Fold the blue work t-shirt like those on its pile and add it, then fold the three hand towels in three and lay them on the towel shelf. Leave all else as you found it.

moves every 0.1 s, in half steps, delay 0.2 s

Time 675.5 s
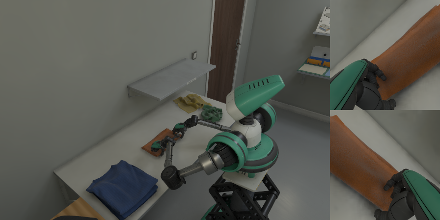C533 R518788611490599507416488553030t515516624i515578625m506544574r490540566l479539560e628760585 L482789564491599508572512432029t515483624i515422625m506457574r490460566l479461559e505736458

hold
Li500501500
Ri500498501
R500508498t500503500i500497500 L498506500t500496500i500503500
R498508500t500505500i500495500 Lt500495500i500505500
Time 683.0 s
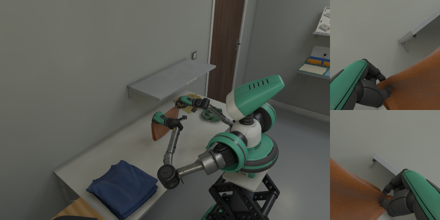C533 R519720611445575537438434542000t517543623i516560626m507545562r490543556l478542551e626755591 L481720565454575547553566446000t518458622i516440626m507455563r490457556l478458551e500723448

R508428495507500509500 L508426497509500509500
R506428497507500509500 L504428498509500509500
R502428500505500510500 L500430500509500507500
R498430502505500508500 L498430502507500507500
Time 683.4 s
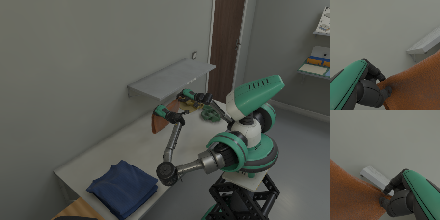C533 R521703610439568541444426538000t516543622i515560626m507545562r490543556l478542551e620750595 L482702564449568552548573451000t518458622i517439626m507455563r490457556l478458551e498718449

R498432504505500508500 L498432502507500507500
R498434504505500508500 L498432502507500507500e493474517
R496436504505500508500 L496436504507500505500e493474517
R496438504505500508500 L496438504507500505500e496476520
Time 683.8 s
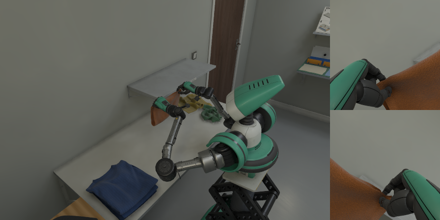C533 R520690610436563543447423535000t516543622i515560626m507545562r490543556l478542551e615745597 L482690565446563555544577455000t518457622i517439626m507455563r490457556l478458551e497715452

R496442504505500508500 L496442504507500505500
R494444505505500506500 L494446505505500506500
R494448505505500506500 L495448507505500506500
R495452507503500506500 L495450507504500504500
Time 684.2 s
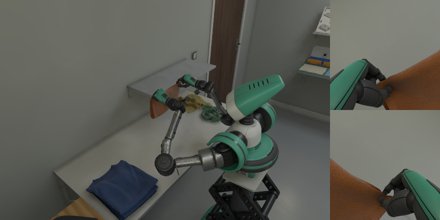C533 R519677611433559545451419533000t516543622i515561626m507545562r490543556l478542551e609739599 L481677566444559558541581458000t518457622i517439626m507455563r490457556l478458551e496711456

R495458507503500506500 L494456505504500504500
R494460505 L494460505504500504500
R496464504502500504500 L494466505504500504500
R496470502502500504500 L496470502504500504500
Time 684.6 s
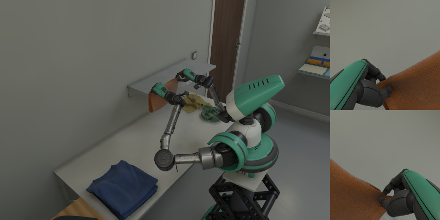C533 R518667613431555547454417531000t516543622i515561626m507545562r490543556l478542551e604733600 L480667567442556559539583460000t518457622i517439626m507455563r490457556l478458551e495707460

R498482502 L498482502
R500494500502500502500
hold
R502500500
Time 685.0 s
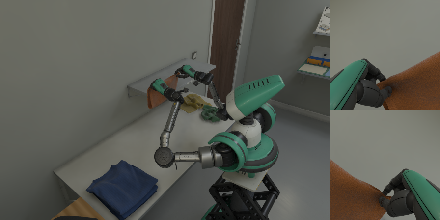C533 R517661613430553547456415530000t516543622i515561626m507545562r490543556l478542551e602729601 L479661568441553561537585462000t518457622i517439626m507455563r490457556l478458551e495705462

hold
hold
hold
hold
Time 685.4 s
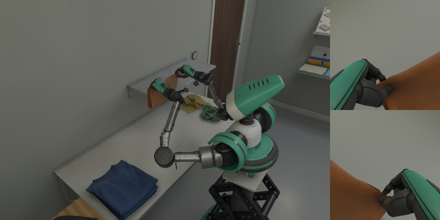C533 R517661613430553548456415529000t516543622i515561626m507545562r490543556l478542551e602729601 L479661568441553561537585462000t518457622i517439626m507455563r490457556l478458551e495705462

hold
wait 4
B501497500
B503490500
B505481500
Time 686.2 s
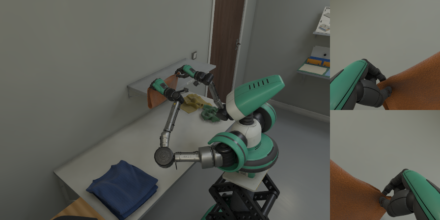C533 R517661614430553548456415529000t516543622i515561626m507545562r490543556l478542551e602729601 L479661568441553561537585462000t518457622i517439626m507455563r490457556l478458551e495706462

B507471500
B509463500
B511455501
B513448501
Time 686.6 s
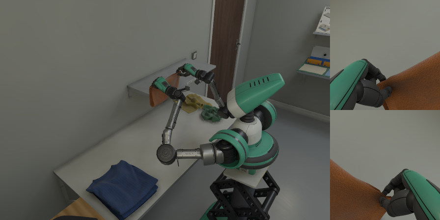C533 R521661621430553548456415529000t516543622i515561626m507545562r490543556l478542551e605729607 L482661575441553561537585462000t518457622i517439626m507455563r490457556l478458551e498706469

B514442500
B515438500
B516434500
B517431501
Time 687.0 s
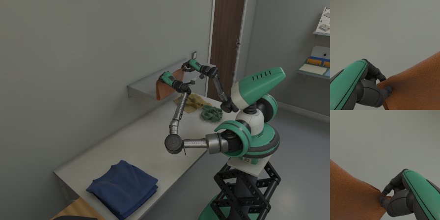C533 R531661642430553548456415529000t516543622i515561626m507545562r490543556l478542551e615729627 L493661596441553561537585462000t518457622i517439626m507455563r490457556l478458551e508706488

B518429500
B518430500
B517431500
B516434501
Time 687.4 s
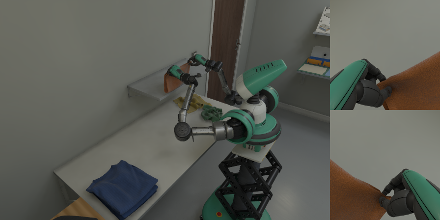C533 R544661669430553547456415529000t516543622i515561626m507545562r490543556l478542551e627729653 L506661623441553561537585462000t518457622i517439626m507455563r490457556l478458551e521706514

B515438501
R500498496500500500500 B514443500
R498498496 B512449500
B511456500
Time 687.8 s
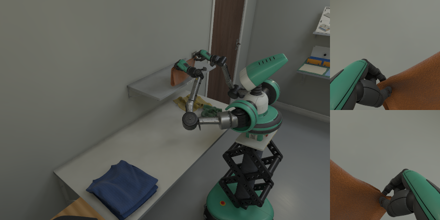C533 R556661694429553547456415529000t516543622i515561626m507545562r490543556l478542551e640729678 L518661649441553560537585462000t518457622i517439626m507455563r490457556l478458551e533706540

B509464500
B507473500
B504482500
B502491500
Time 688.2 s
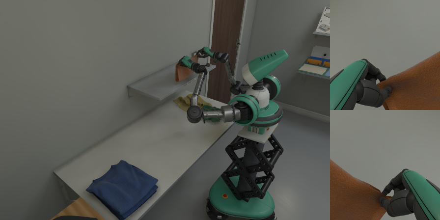C533 R564661711429553547456415530000t516543622i515561626m507545562r490543556l478542551e648729696 L526661665441553560537585462000t518457622i517439626m507455563r490457556l478458551e542705557

hold
hold
hold
hold
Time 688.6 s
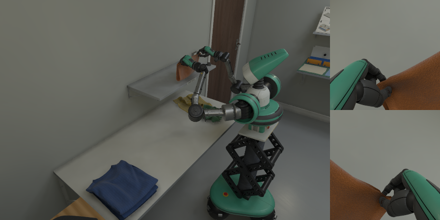C533 R566661713429553547456415530000t516543622i515561626m507545562r490543556l478542551e651729701 L528661668441553560537585462000t518457622i517439626m507455563r490457556l478458551e544705562

hold
hold
hold
hold
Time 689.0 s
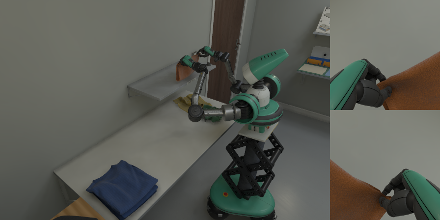C533 R565661713430553547456415530000t516543622i515561626m507545562r490543556l478542551e651729701 L528661668441553561537585462000t518457622i517439626m507455563r490457556l478458551e544706562

hold
hold
hold
hold
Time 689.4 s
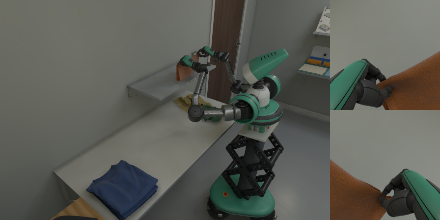C533 R565661713430553547456415529000t516543622i515561626m507545562r490543556l478542551e651729701 L527661667441553561537585462000t518457622i517439626m507455563r490457556l478458551e544706562

hold
hold
hold
hold
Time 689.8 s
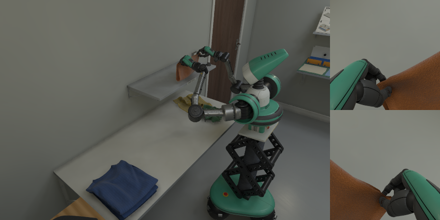C533 R565661713430553547456415529000t516543622i515561626m507545562r490543556l478542551e651729701 L527661668441553561537585462000t518457622i517439626m507455563r490457556l478458551e544706562

hold
hold
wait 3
R491500507 L491498507
R481500516 L481500516
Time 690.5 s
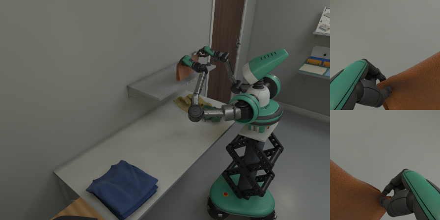C533 R565661713430553547456415529000t516543622i515561626m507545562r490543556l478542551e651729701 L527661667441553561537585462000t518457622i517439626m507455563r490457556l478458551e544706562

R472500525 L472500525
R468500529 L468500529502500502500
R465500533502500502500 L465498531
R461500534 L461500534
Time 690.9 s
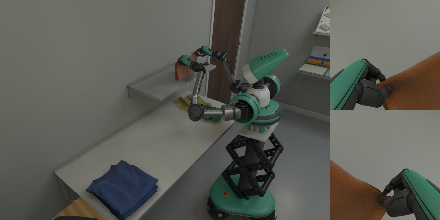C533 R561661717430553547456415530000t516543622i515561626m507545562r490543556l478542551e650729700 L523661671441553561537585462000t518457622i517439626m507455563r490457556l478458551e544706564

R457500536 L457498538
R453500540500500502500 L453500540502500502500
R452500542 L449500541e504492528
R452500542502500504500 L450500543e505488530
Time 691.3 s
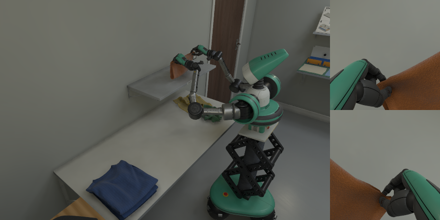C533 R552661724429552548456415529000t516543622i515561626m507545562r490543556l478542551e647726700 L515661679441553561537585463000t518457622i517439626m507455563r490457556l478458551e545706569

R450500543 L450496543502500504500
R450500545 L448500545
R448498545e491458507 L448498545
R448500545e493454509 L448500543502500502500
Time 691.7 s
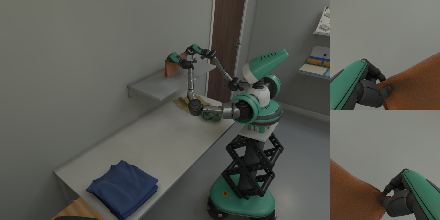C533 R542661734429551548457414529000t516543622i515561626m507545562r490543556l478542551e644722699 L504661688440551561536586463000t518457622i517439626m507455563r490457556l478458551e546704576

R452500544502500504500e488456503 L450498543
R451500540e488454499 L449502541502500504500
R453506540502500504500e486456495 L453504538504500504500
R455512538 L455512536
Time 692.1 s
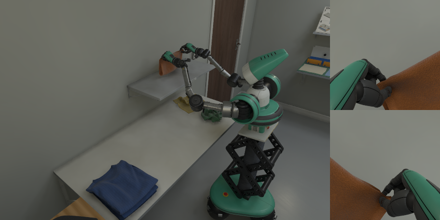C533 R531661743428550548458414528000t516544622i515561626m507545562r490543556l478542551e641713700 L493661698440551562535586463000t518457622i517439626m507455563r490457556l478458551e549701585

R457518534502500504500 L457514536504500502500
R461518532 L459518534
R464520529 L464518529502500504500
R470518527502500502500 L468518525
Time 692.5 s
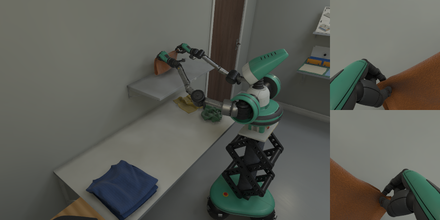C533 R521664751427548549460413527000t516544622i515561626m507545562r490543556l478542551e637704697 L483664705439549563534587465000t518457622i517439626m507455563r490457556l478458551e553697595

R474516520 L474516520502498502500
R479512516 L479512516
R489506507500500502500 L489504509502500502500
hold
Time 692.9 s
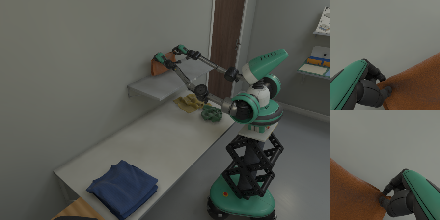C533 R514668757427547549461412526000t516544622i515561626m507545562r490543556l478542551e630692689 L476668711439547563533588466000t518457622i517439626m507455563r490457556l478458551e562690607

hold
hold
hold
hold
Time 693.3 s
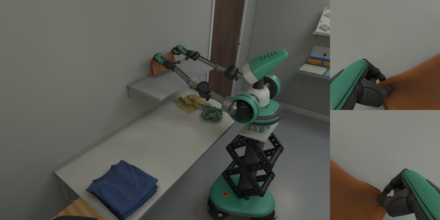C533 R514668757427547549461412526000t516544622i515561626m507545562r490543556l478542551e630690688 L476668712438547564532588466000t518457622i517439626m507455563r490457556l478458551e564688609

hold
hold
L500498498
hold
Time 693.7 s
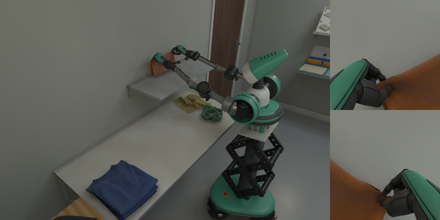C533 R514668757427547549461412526000t516544622i515561626m507545562r490543556l478542551e630690688 L476668712438547563532588466000t518457622i517439626m507455563r490457556l478458551e564688609

hold
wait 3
R502508500 L502508498
R502518500 L502518498
R502526500 L502526498
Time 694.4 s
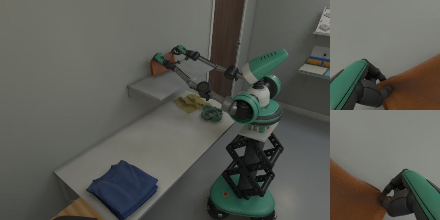C533 R514669757427547549461412526000t516544622i515561626m507545562r490543556l478542551e630691689 L476669711438547563532588466000t518457622i517439626m507455563r490457556l478458551e563689608

R504524498 L504524498
R508524497 L506522495500500500500
R509520493500500498500 L507522493498500498500
R513520491 L511522489
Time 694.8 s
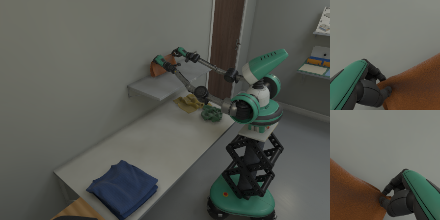C533 R514674757427547549461412527000t516544622i515561626m507545562r490543556l478542551e631697691 L476673711438547563532588466000t518457622i517439626m507455563r490457556l478458551e560695606

R515520487498500498500 L517522486498500498500
R519522484498500498500 L519522482e477534462
R521522484498500498500 L519520482498500498500
R519522484498500496500 L519522484498500496500
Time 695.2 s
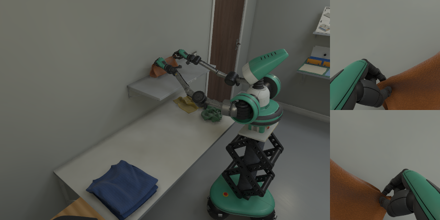C533 R517678755427549549460413527000t516544622i515561626m507545562r490543556l478542551e634706694 L479678709439549563534587465000t518457622i517439626m507455563r490457556l478458551e556702601

R519522484498500496500 L519522486496500496500
R517522484497500494500 L519524486496500496500
R517524486495500494500 L517524486495500494500
R517524486495498494500 L517524486495500494500
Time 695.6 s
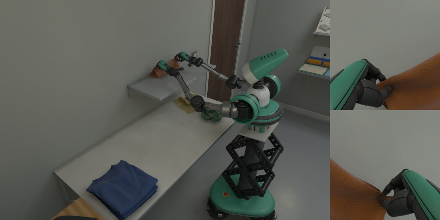C533 R521683751429551548458414529000t516543622i515561626m507545562r490543556l478542551e638715696 L482683706440551561535586463000t518457622i517439626m507455563r490457556l478458551e553707594

R517524486495500494500 L517524486493502495500
R517522486497500494500 L517522486
R517520486495500494500 L517522486495500494500
R517522486495500492500 L515522487493500493500
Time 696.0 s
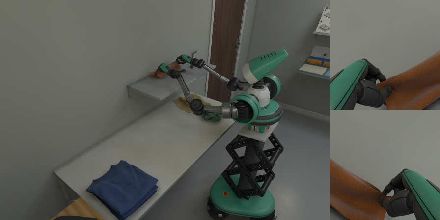C533 R524689749431556546454417531000t516543622i515560626m507545562r490543556l478542551e641721697 L486688703442556560538583460000t518457622i517439626m507455563r490457556l478458551e551711589

R515520489495500492500 L517520486491500493500
R515520487493500491500e515506509 L515520487491500493500
R515518487493500491500 L515518489493500493500
R513516489495500492500 L513516489493500495500
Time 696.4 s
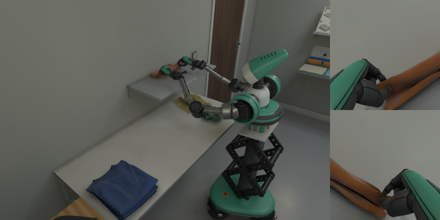C533 R528694746434560544450420534000t516543622i515560626m507545562r490543556l478542551e644724698 L489693700445561557542579456000t518457622i517439626m507455563r490457556l478458551e550713586

R513516489495498492500 L513516489493500495500
R513514491495500492500 L513514489493500495500
R511512491495500492500 L511514491493500495500
R505508493 L507508493496500496500t500478490
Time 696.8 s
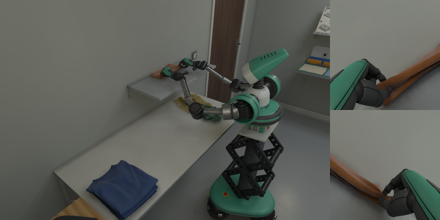C533 R530697743437566542445425537000t516543622i515560626m507545562r490543556l478542551e647726700 L492697697447566554546575453000t518458622i517439626m507455563r490457556l478458551e549714583

L502504498
R500502500
hold
hold
R506498497 L506498495
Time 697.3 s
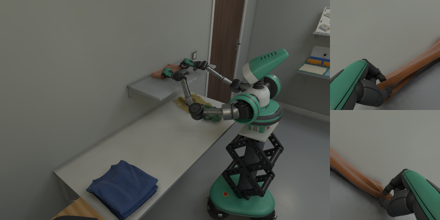C533 R532699742439568541443427538000t516543623i515560626m507545562r490543556l478542551e648727700 L494699696449568552547573451000t518457623i517439626m507455563r490457556l478458551e549714582

R511496493 L509496491
R515494489 L515494487
R517494486 L517494484
R519494486 L519494484
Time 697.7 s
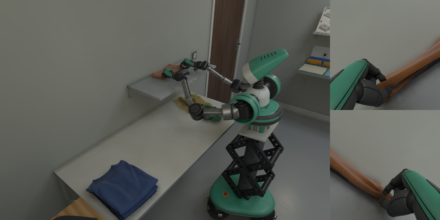C533 R533699741439568541443427538000t516543623i515560626m507545562r490543556l478542551e649727700 L495698695449568552547573451000t518457623i517439626m507455563r490457556l478458551e549715581

R519494486 L517496484
R517496488 L515496487e494498482
R513498489 L511498489500500498500
R507500493498500498500 L507498493498500496500
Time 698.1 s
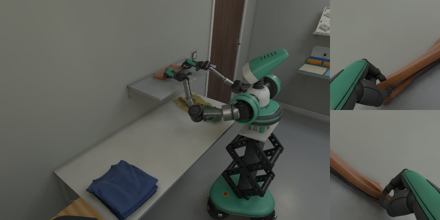C533 R537697738439568541443427538000t516543623i515560626m507545562r490543556l478542551e651730701 L499697692449568552547573451000t518457623i517439626m507455563r490457556l478458551e548716576

R504500498496500496500 L506500497496500496500
R502502500495500494500 L502502498496500496500
R502506498495500492500 L502506498495500494500
R500506498 L500508498495500494500
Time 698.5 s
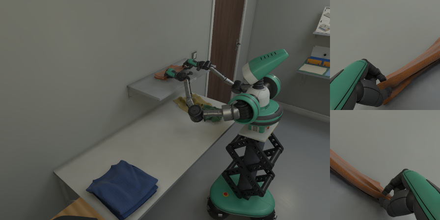C533 R538698737440570539442428539000t516543623i516560626m507545562r490543556l478542551e652730701 L500698691450570551549571450000t518457623i517439626m507455563r490457556l478458551e547715576

R500508500497500494500 L500510500494500497500
R500510500495500494500 L500510500496500496500
R500508500 L500510500496500496500
L498508500
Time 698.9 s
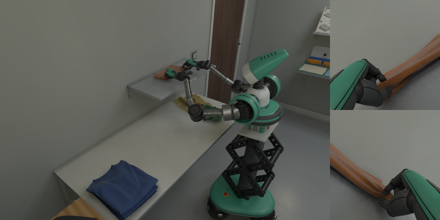C533 R538699737443573538439432541000t516542623i516560626m507545562r490543556l478542551e651729701 L500699691452573549551568447000t518458623i517439626m507455563r490457556l478458551e547714576

R500504502500500498500
hold
hold
R496496504500502502500 L494500505502500500500
R493490507502502504500 L491492507502500502500
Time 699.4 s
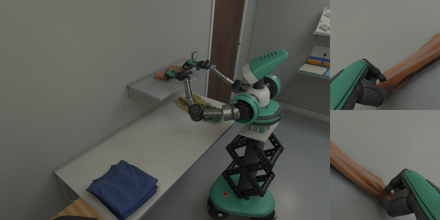C533 R539700737444574537438433541000t516542623i516560626m507545562r490543556l478542551e651729701 L500699691453574548551567447000t518458623i517439626m507455563r490457556l478458551e547714576

R489482509505500506500 L489484509504500504500
R487476511505498506500 L487478509507500505500
R487470511505500508500 L485474511507500507500
R487468511505500510500 L485468511507500507500
